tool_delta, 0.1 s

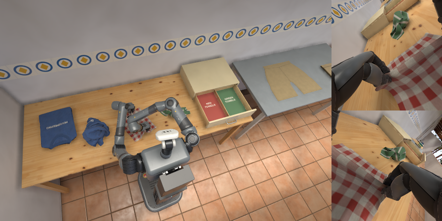R -64 1492 653, 2 100 1, 78 -2 62, 0, tips 16 33 123, 24 49 124, 6 50 125, -13 48 121. L -195 1491 816, 1 100 1, -78 1 -62, 0, tips 16 -38 124, 24 -51 125, 6 -49 125, -13 -47 121. Base. Camera 2379, 7 87 49, 100 -8 0

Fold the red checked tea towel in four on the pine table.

R499499515500500500499t505536483i498478489m500488494r500500500 L500500516t507462481i498520490m500512493r499499500 B500500500
